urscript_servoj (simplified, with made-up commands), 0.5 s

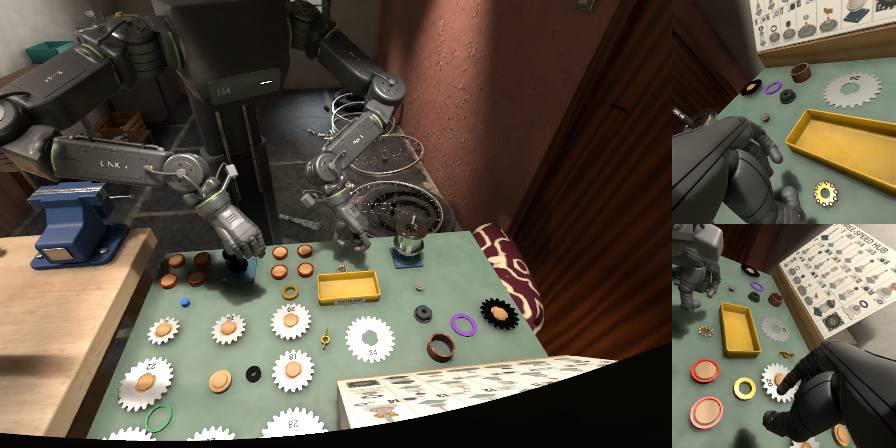R joints 65 64 -90 121 40 -48 61, 470 -185 931, -3 12 -99, 97 26 1, 10, tips 13 23 105, 13 55 105, 5 37 62, -9 34 55, -18 33 50. L joints 63 21 -96 93 23 -77 118, 536 20 860, 10 -21 -97, -89 -45 0, 16, tips 13 -19 89, 14 -58 90, 5 -37 61, -8 -34 54, -18 -33 49. Torso joints 790. Base. Camera 934 -315 1404, -60 45 -66, 60 80 0
right: servoj([1.1414, 1.1118, -1.5754, 2.1153, 0.6951, -0.8423, 1.0718])
right: rq_move(222)
right: set_thumb([0.013, 0.023, 0.105])
right: set_index([0.013, 0.055, 0.105])
right: set_middle([0.005, 0.037, 0.062])
right: set_ring([-0.009, 0.034, 0.055])
right: set_little([-0.018, 0.033, 0.050])
left: servoj([1.1002, 0.3611, -1.6812, 1.6160, 0.4066, -1.3404, 2.0527])
left: rq_move(206)
left: set_thumb([0.013, -0.019, 0.089])
left: set_index([0.014, -0.058, 0.090])
left: set_middle([0.005, -0.037, 0.061])
left: set_ring([-0.008, -0.034, 0.054])
left: set_little([-0.018, -0.033, 0.049])
set_torso([0.790])
set_base([0.000, 0.000, 0.0000])

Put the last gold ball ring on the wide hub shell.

right: servoj([1.1409, 1.1111, -1.5756, 2.1143, 0.6950, -0.8415, 1.0718])
right: set_index([0.013, 0.056, 0.105])
right: set_little([-0.017, 0.033, 0.049])
left: servoj([1.0547, 0.3095, -1.6860, 1.5666, 0.3559, -1.3578, 2.1290])
left: rq_move(180)
left: set_thumb([0.013, -0.014, 0.091])
left: set_index([0.013, -0.065, 0.091])
left: set_middle([0.005, -0.037, 0.062])
left: set_ring([-0.009, -0.034, 0.055])
left: set_little([-0.018, -0.033, 0.050])
set_base([0.000, 0.000, -0.0001])
